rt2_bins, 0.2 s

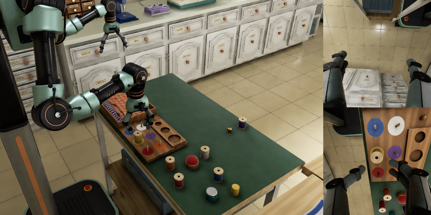R 302 -313 97, -1 -1 -100, 100 0 -1, 51, tips 0 -35 146, 12 34 147, -12 34 147. L 505 339 162, 0 0 -100, -100 0 0, 126, tips 0 75 145, 12 -74 147, -12 -74 146. Base. Camera -117 -1169 827, 44 71 -56, 84 -54 -2

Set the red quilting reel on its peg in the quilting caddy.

0 128 113 131 128 128 128 150 128 128 128 128 128 128 128 128 128 128 128 128 128 128 128 0 128 128 128 128 128 128 128 128 128 128 128 128
